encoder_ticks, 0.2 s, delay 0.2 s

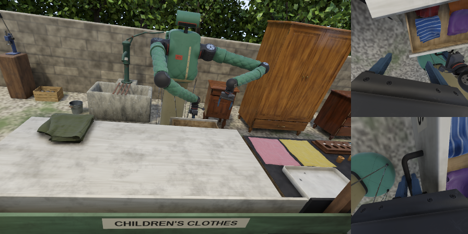R joints 77 -2 -131 117 47 -70 46, 376 148 712, 21 0 -98, 98 0 21, 12. L joints 59 79 -79 136 73 -79 33, 490 366 944, 0 -4 -100, -42 -91 4, 90. Torso joints 762. Base. Camera 1838 -255 1565, -86 14 -48, 9 99 12
2928,2030,557,3379,2580,1248,2568,12,2721,2948,1150,3598,2876,1151,2427,90,762,0,0,2048

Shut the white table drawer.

2938,2038,553,3352,2524,1218,2562,0,2721,2948,1150,3598,2876,1151,2426,90,762,0,0,2048
